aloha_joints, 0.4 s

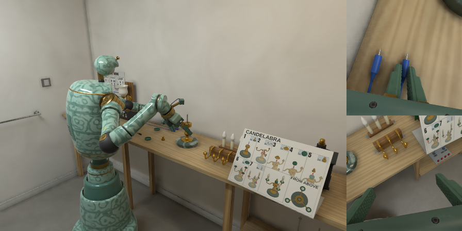R joints -41 58 83 120 119 -103 31, 336 -555 306, 64 1 -77, 1 -100 -1, 110. L joints 62 15 -50 45 96 -72 -37, 648 108 16, 22 -54 -81, -93 -37 0, 11. Torso joints 319. Base. Camera -235 -1462 726, 47 83 -31, 87 -50 -1
[1.084, 0.260, -0.873, 0.793, 1.672, -1.262, -0.639, 0.10, -0.715, 1.020, 1.441, 2.100, 2.074, -1.797, 0.542, 1.00, 0.319, 0.000, 0.000, 0.000]

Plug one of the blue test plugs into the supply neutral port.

[1.085, 0.279, -0.876, 0.845, 1.674, -1.280, -0.595, 0.00, -0.715, 1.020, 1.442, 2.100, 2.075, -1.798, 0.542, 1.00, 0.319, 0.000, 0.000, 0.000]
